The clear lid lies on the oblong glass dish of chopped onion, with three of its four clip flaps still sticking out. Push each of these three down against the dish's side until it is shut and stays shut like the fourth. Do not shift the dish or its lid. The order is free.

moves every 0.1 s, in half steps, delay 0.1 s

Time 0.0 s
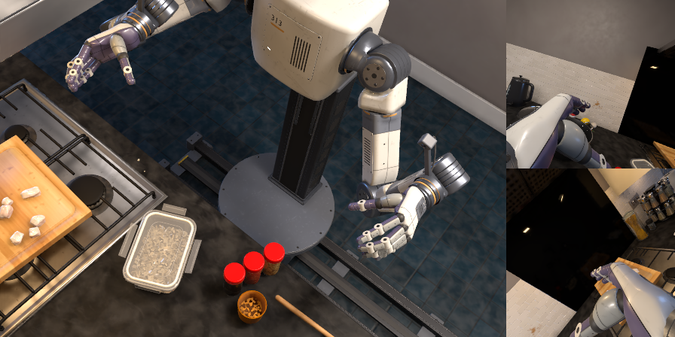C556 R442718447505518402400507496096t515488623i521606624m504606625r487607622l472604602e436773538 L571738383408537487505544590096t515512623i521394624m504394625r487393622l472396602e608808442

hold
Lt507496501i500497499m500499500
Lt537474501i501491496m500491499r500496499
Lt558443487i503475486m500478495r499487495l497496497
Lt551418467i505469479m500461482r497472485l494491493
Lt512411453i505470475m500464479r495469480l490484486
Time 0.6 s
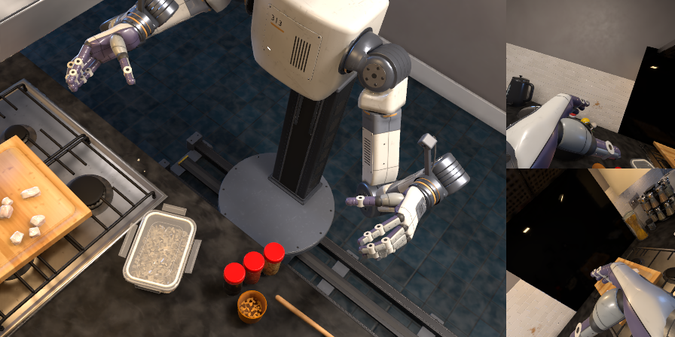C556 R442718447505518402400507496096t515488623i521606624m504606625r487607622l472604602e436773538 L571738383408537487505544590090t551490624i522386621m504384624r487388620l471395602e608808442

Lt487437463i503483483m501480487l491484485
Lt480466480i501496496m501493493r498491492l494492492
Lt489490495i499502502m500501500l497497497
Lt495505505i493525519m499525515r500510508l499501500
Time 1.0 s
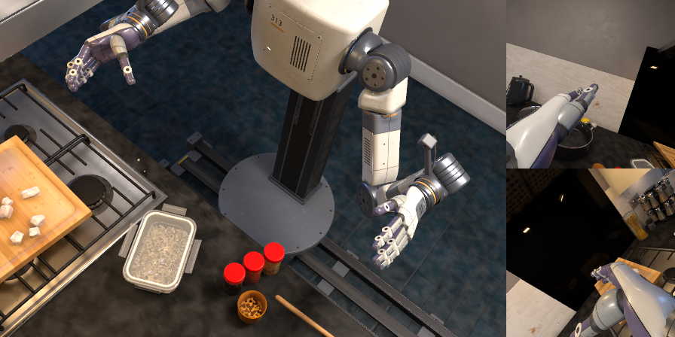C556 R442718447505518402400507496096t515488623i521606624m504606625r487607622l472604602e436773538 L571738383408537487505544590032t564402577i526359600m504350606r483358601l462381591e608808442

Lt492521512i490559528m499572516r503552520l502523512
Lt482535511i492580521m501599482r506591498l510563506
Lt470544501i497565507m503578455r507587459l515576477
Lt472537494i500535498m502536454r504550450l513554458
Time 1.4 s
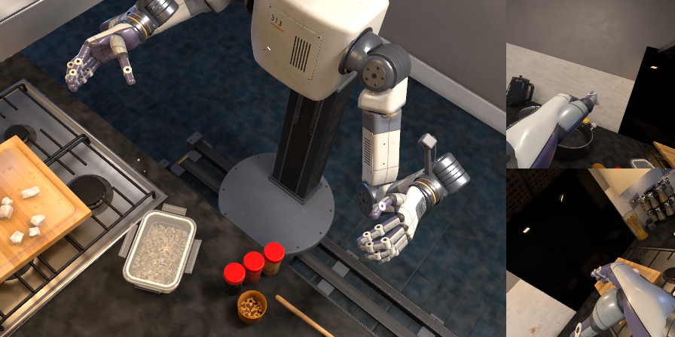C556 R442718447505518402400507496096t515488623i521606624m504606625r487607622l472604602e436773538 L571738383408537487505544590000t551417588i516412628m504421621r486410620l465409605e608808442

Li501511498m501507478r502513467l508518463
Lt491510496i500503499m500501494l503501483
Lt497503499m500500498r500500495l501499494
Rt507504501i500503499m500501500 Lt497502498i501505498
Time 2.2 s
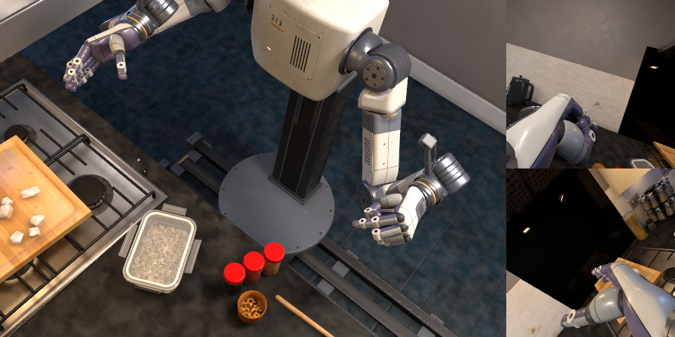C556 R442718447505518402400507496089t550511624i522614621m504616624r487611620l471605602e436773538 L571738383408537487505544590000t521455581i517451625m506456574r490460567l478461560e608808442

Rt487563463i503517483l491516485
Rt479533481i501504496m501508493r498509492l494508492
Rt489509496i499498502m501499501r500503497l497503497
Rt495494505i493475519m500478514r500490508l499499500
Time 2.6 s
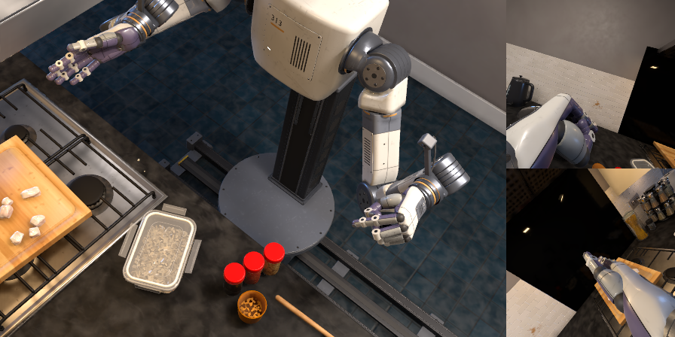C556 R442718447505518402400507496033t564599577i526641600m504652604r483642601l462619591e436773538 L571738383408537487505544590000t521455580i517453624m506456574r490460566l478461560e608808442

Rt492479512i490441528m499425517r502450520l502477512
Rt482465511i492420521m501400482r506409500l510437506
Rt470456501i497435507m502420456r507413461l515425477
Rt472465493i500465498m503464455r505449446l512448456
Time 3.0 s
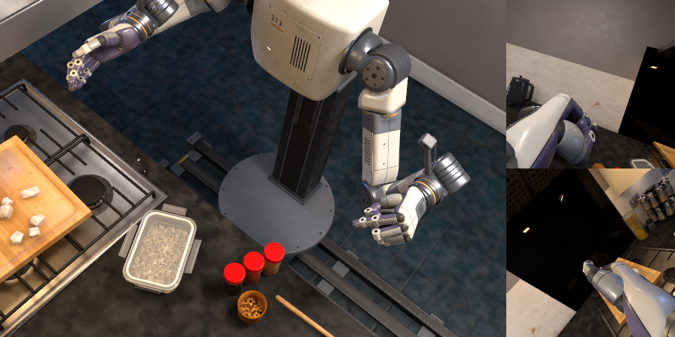C556 R442718447506518402400507496000t547576589i516574629m504561609r487570615l468574605e436773538 L571738383408537487505544590000t521455580i517453624m506456574r490460566l478461560e608808442

Rt481476495i501488498
Rt492491496i500497499m500499494l503498484
Rt497497499m500500498l501500495
R504510488503494507500t497497498i501495499 L479502502
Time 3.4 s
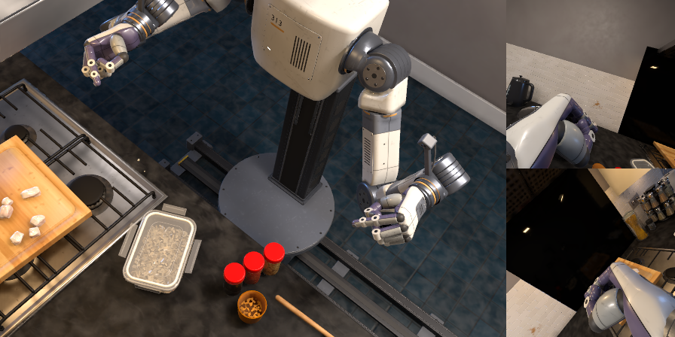C556 R442718447505518402400507496000t524547582i517552626m506544575r490541566l477539561e436773538 L571738383408537487505544590000t521455580i517453624m506456574r490460566l478461560e608808442

R509524468510488520500m500500499 L447508507499500498500
R509536453513482527500i501496499 L420512511498498494500
R509538449514480529500 L412514512497498493500
R511540448515478531500 L415512514496496491500
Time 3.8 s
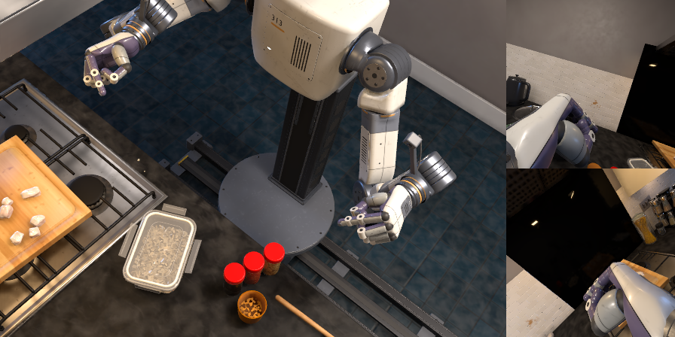C556 R443722442510524404401496489000t521544581i518548625m506544574r490541566l478539559e436774539 L562740384409539486505544590000t521455580i517453624m506456574r490460566l478461560e604809443

R514540449515478531500 L417514513498496490500
R514540449513478531500 L417514513497496488500e460504503
R513542447513480531500 L415518514497496486500e456502503
R513546447515480531500 L415520513493494483500
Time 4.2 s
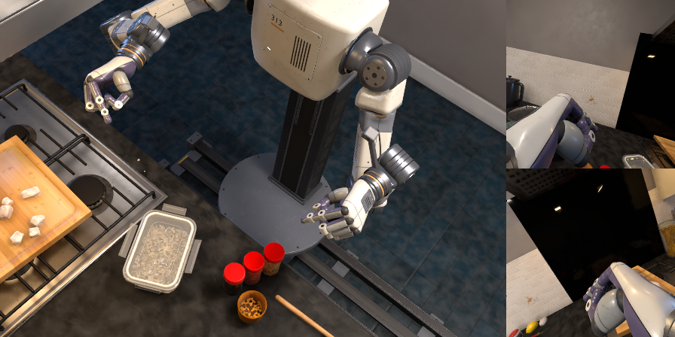C556 R446731432518537409407477472000t521544581i518548625m506544574r490541566l478539559e435774540 L544743387412545483506545589000t521455580i517453624m506456574r490460566l478461560e598810444

R514546449514480529500 L417522513493494483500
R514546451515478531500e493484494 L418524512494492481500
R513548453515478531500e492482492 L418528512493492479500e469496498
R511552454515480531500e495484489 L421532513493492477500e490492487
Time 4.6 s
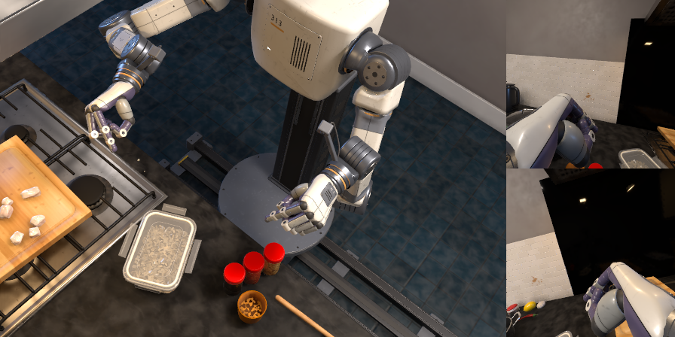C556 R449741421521551416419461456000t521544581i518548625m506544574r490541566l478539559e435772538 L528747389419554477508548587000t521455580i517453624m506456574r490460566l478461560e589811445

R512554456513480531500 L421538513492492475500e490492487
R513554458515478531500 L428544510492492475500e479494496
R512554461514478529500 L433546510491492473500e475494497
R511558463514480529500 L439548510491490473500e485492491
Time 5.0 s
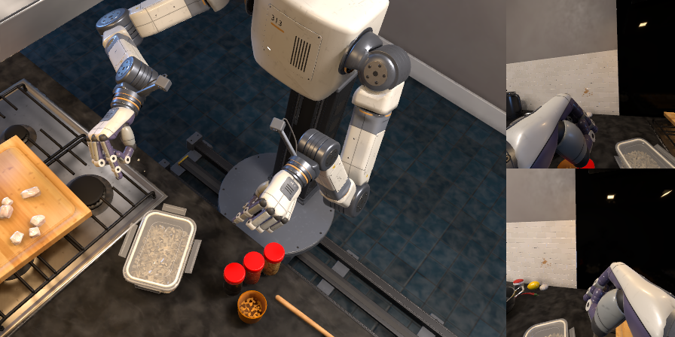C556 R452754411520565427439450439000t521544581i518548625m506544574r490541566l478539559e434768535 L511757391433567469512552585000t521455580i517453624m506456574r490460566l478461560e585809443

R510562466515480531500 L445550509491490473500e493488483
R508560471514482529500 L457550507492492475500e492492490
R508554477511484526500 L467546505493492477500e488498498
R507542484508486518500 L476536505495494483500
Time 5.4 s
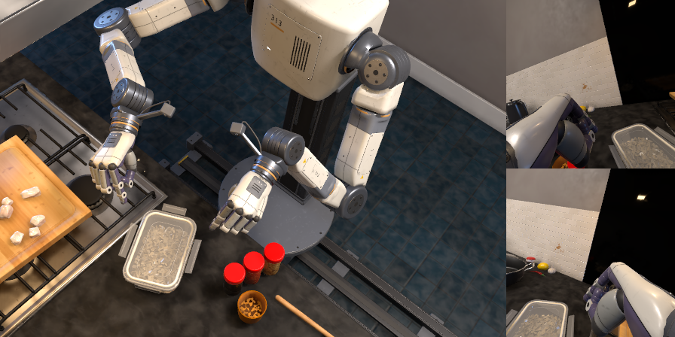C556 R453765406516574435456446428000t521544581i518548624m506544574r490541566l478539559e434765532 L502766393447575461516554583000t521455580i517453624m506456574r490460566l478461560e583808441

R503528490505490513500 L483524505497496488500
R502516495503494507500 L490514502
R501506497502498504500 L497506499498500496500
L500502500499500498500
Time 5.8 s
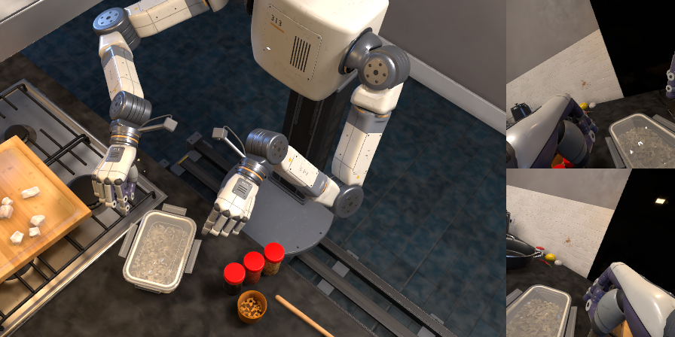C556 R454772403512578439468445423000t521544581i518548625m506544574r490541566l478539559e434764530 L498772393455579458518554582000t521455580i517453624m506456574r490460566l478461560e581808442

hold
hold
R496526491 L492526490
R493552479 L483552481
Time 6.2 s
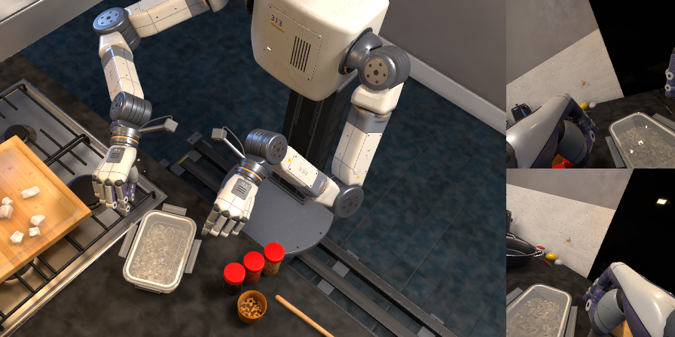C556 R454772403512579439468445423000t521544581i518548624m506544574r490541566l478539559e434765530 L498772393456579457518555582000t521455580i517453624m506456574r490460566l478461560e582808442

R493570473 L480570473
R493566473 L481566475501500502500
R495560483 L488558486
R498548494 L496548495e522508512
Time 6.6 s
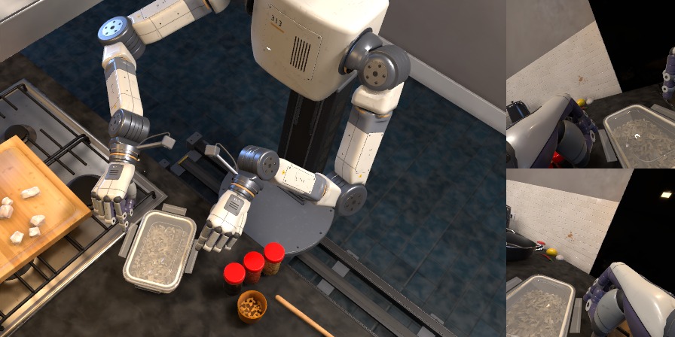C556 R452785398512579440468446422000t521544581i518548624m506544574r490541566l478539559e438771527 L494785388456579458518554582000t521455580i517453624m506456574r490460566l478461560e586811446

R499538503500502500500 L500538500
R499530503 L502532499
R502528499 L500526500
R501524497 L498524501
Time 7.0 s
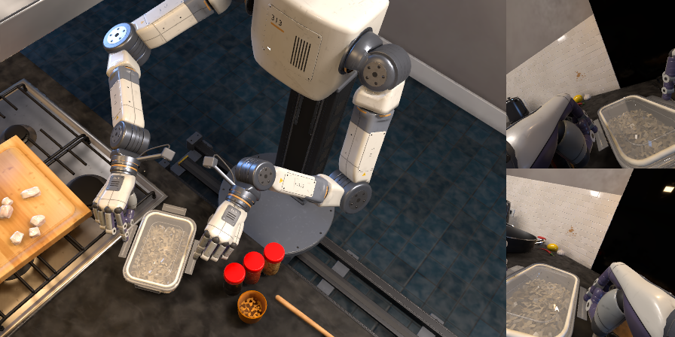C556 R452792398512579440467446423000t521544581i518548625m506544574r490541566l478539559e440774527 L494792388455579458518554582000t521455580i517452624m506456574r490460566l478461560e588812448

R506518498 L494516500
R508510499 L492510501
R510504498 L490504502
R508502499 L493502503
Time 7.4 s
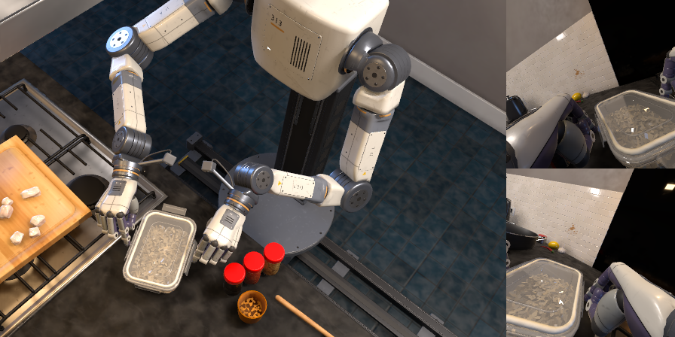C556 R453796398512579440467446423000t521544581i518548625m506544574r490541566l478539559e442777527 L493796388455579458518554582000t521455580i517453624m506456574r490460566l478461560e589813450

L494500502
hold
Ri499500500
R502500499
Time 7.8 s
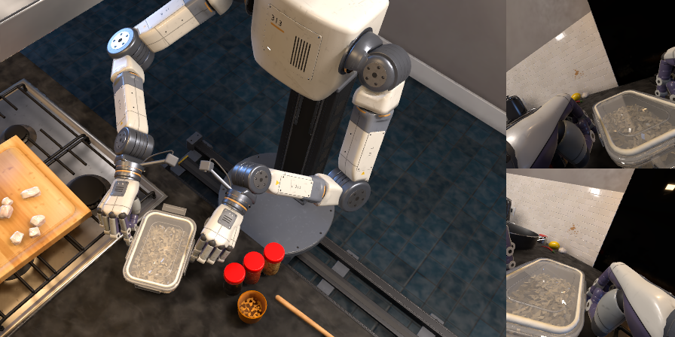C556 R454796397511579440467446423000t521544581i518548625m506544574r490541566l478539559e442778527 L492796389455579458518554582000t521455580i517452624m506456574r490460566l478461560e588813450

hold
R499494503e492488501 L502496499
R492482512e483480511 L510484498i499499500
R491466525e478478524 L514470498500502500500
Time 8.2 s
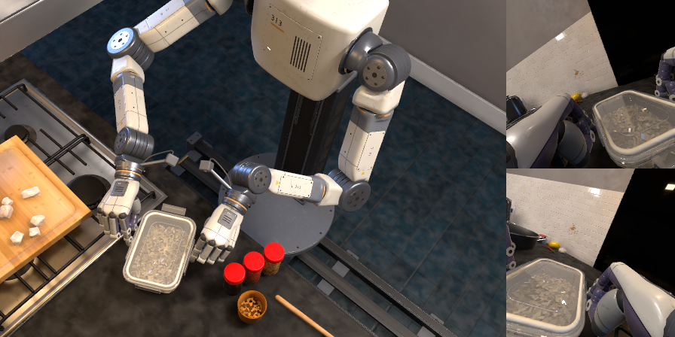C556 R454796398512579440467446423000t521544581i517549625m506544574r490541566l478539559e441777527 L492796389455579458518554582000t521455580i517453624m506456574r490460566l478461560e588813450

R509456544 L507458501499508503500
R535454555 L493458503500514504500i500498501
R552460559 L479462502498516505500i500498501
R557470554 L468474500499512503500
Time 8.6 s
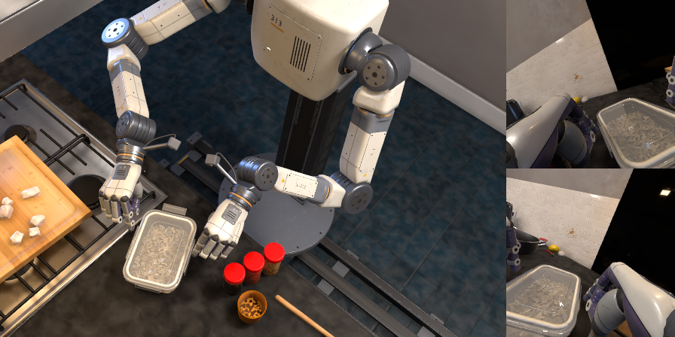C556 R458787407512579439467445423000t521544581i517548625m506544574r490541566l478539559e437775535 L492787389451578460522555580000t521456580i517453624m506456574r490460566l478461560e588811445

R564482549 L458490498
R571496546 L449502497e465488488
R576510542 L448510495e473484481
R568520533 L455512495e482482477
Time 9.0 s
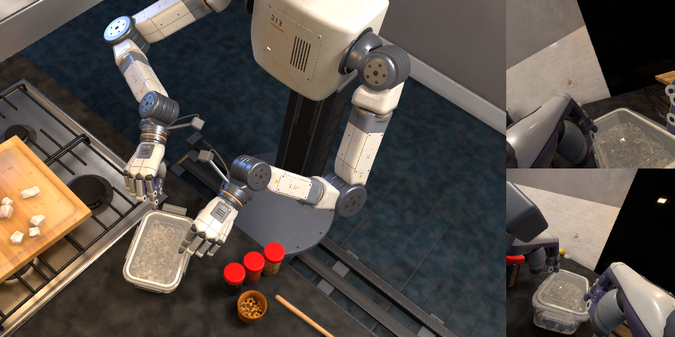C556 R471784417511579439467445423000t521544581i517548625m506544574r490541566l478539559e439780539 L483786389449577462525556579000t521456580i517452625m506456574r490460566l478461560e582808442

R544530518 L474520495e495492489
R515534505 L493526499
R501536502 L500526500
R500532500 L500520500
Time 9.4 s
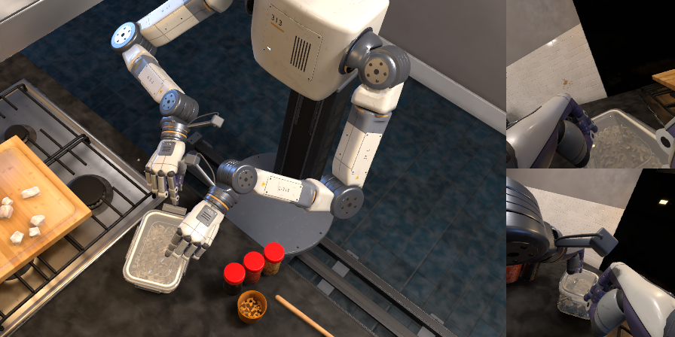C556 R478790420511579440467446423000t521544581i517548625m506544574r490541566l478539559e443785541 L479790388449577462525556579000t521456580i518452625m506456574r490460566l478461560e582807441

R500526500e502504506
R498522496e501502502
R497516493
R498510490 Li500501500
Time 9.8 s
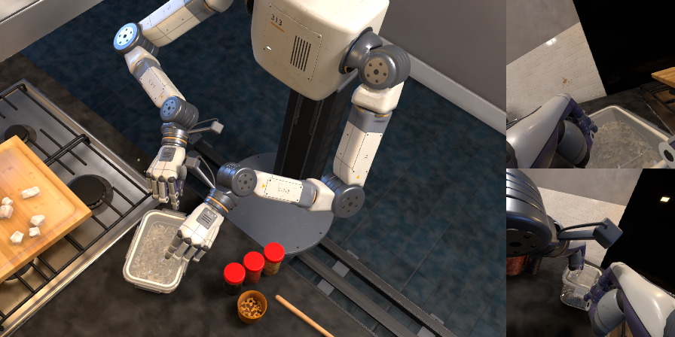C556 R478795420512579440467445423000t521544581i517548625m506544574r490541566l478539559e443787541 L479791388449577462525556579000t521456580i517452625m506456574r490460566l478461560e582808442

R498504490
R497500493
R498500496
Li499501500
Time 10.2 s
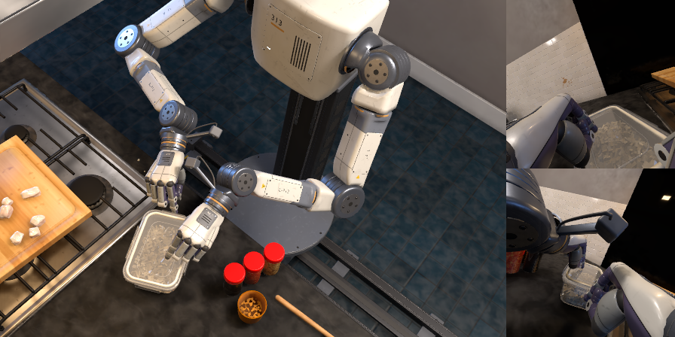C556 R478796419512579440467446423000t521544581i517548625m506544574r490541566l478539559e444787540 L479791388449577462525556579000t521456580i517452625m506456574r490460566l478461560e582808442

hold
hold
R503492514 L500486500i500501500
R503480527 L504466500
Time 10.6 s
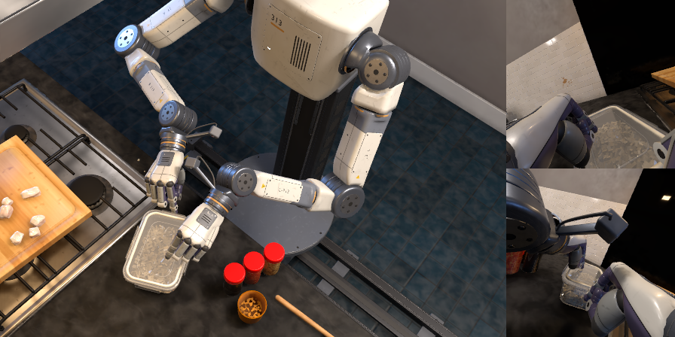C556 R478796419512579440467446423000t521544581i517548625m506544574r490541566l478539559e444787540 L479791388449577462525556579000t521456580i517452625m506456574r490460566l478461560e582808442

R483456537 L528442510
R460432540 L552430522i500499500
R448416543 L567424526e528490478
R448416541 L569424526e526488474
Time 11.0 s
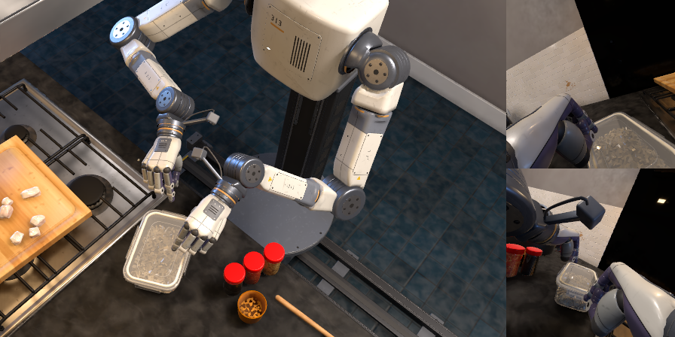C556 R473785426512579439467445423000t521544581i517548625m506544574r490541566l478539559e437779548 L486780391449577462525556579000t521455580i517453624m506456574r490460566l478461560e584806438

R446418542 L569424526e520486475
R449422538 L565430525e512486476
R468450526 L541454516
R487480510 L516482507
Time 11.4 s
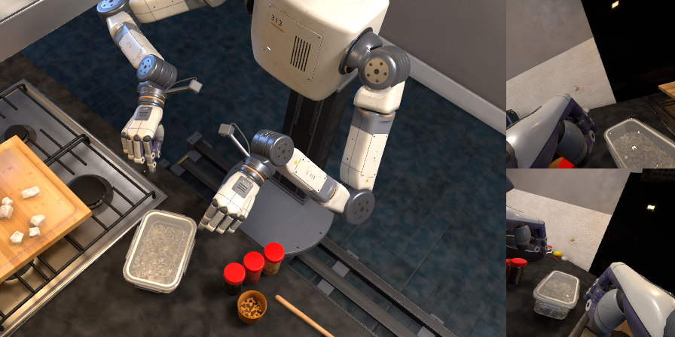C556 R463769434511579439467445423000t521544581i517548625m506544574r490541566l478539559e430767556 L499765396448577462525556579000t521455580i517452624m506456574r490460566l478461560e587803434

L502498499
hold
hold
hold
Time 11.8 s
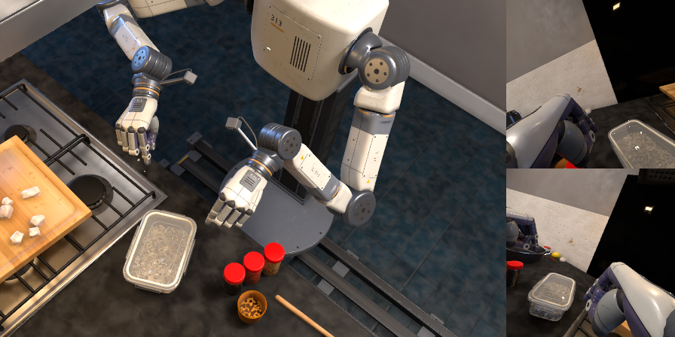C556 R462768435512579440467446423000t521544581i517548625m506544574r490541566l478539559e430766556 L500764396449577462525556579000t521455580i517452624m506456574r490460566l478461560e587803434

hold
hold
hold
hold
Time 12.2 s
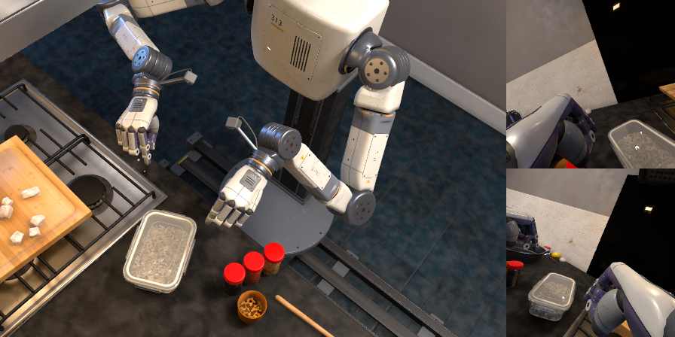C556 R462768435512579440467446423000t521544581i517548625m506544574r490541566l478539559e430767556 L500764396449577462525556579000t521455580i517452624m506456574r490460566l478461560e587803434

hold
hold
hold
hold
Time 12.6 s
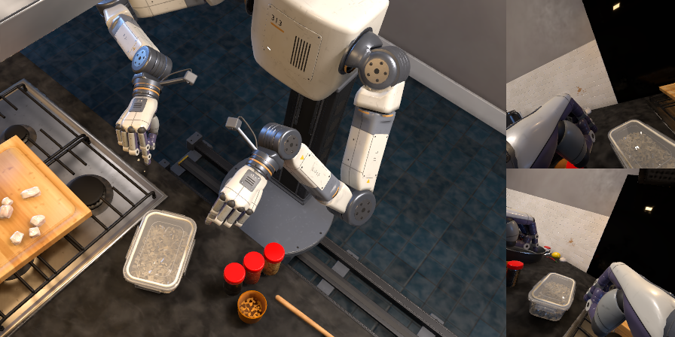C556 R462768435512579440467446423000t521544581i517548625m506544574r490541566l478539559e430767556 L500764396449577462525556579000t521455580i517452624m506456574r490460566l478461560e587803434

hold
hold
hold
hold
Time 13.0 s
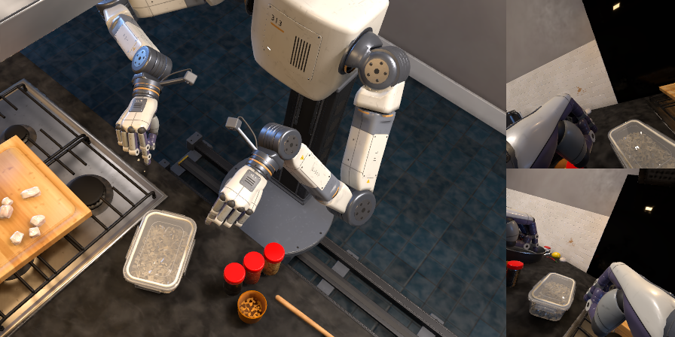C556 R462768435512579440467446423000t521544581i517548625m506544574r490541566l478539559e430767556 L500764396449577462525556579000t521455580i517452624m506456574r490460566l478461560e587803434

hold
hold
hold
hold
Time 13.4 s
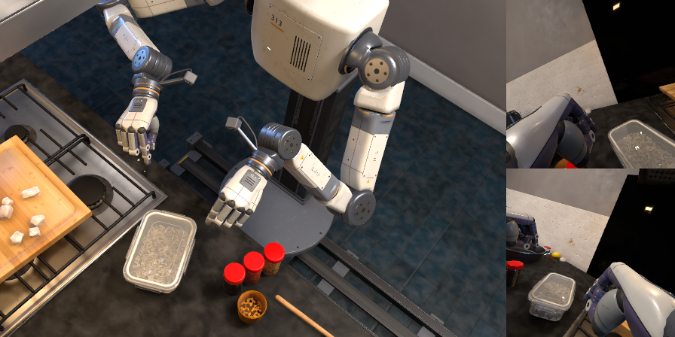C556 R462768435512579440467446423000t521544581i517548625m506544574r490541566l478539559e430767556 L500764396449577462525556579000t521455580i517452624m506456574r490460566l478461560e587803434

done
